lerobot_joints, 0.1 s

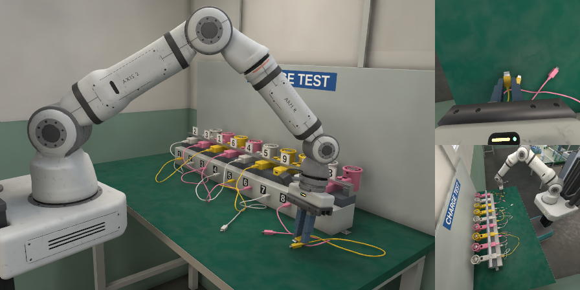R joints 46 51 88 -6 49 155, 447 -422 48, -16 5 -99, 28 96 0, 15. Torso joints 533. Base. Camera -308 -822 472, 72 66 -23, 68 -73 2
{"j1.pos": 45.6, "j2.pos": 51.2, "j3.pos": 88.3, "j4.pos": -6.3, "j5.pos": 49.1, "j6.pos": 155.2, "grip.pos": 13, "t1.pos": 533.4, "forward.pos": 0.0, "left.pos": 0.0, "turn_left.pos": 0.0}

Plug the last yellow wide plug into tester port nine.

{"j1.pos": 43.6, "j2.pos": 50.7, "j3.pos": 89.4, "j4.pos": -9.6, "j5.pos": 47.2, "j6.pos": 143.2, "grip.pos": 0, "t1.pos": 533.4, "forward.pos": 0.1, "left.pos": 0.0, "turn_left.pos": 0.0}
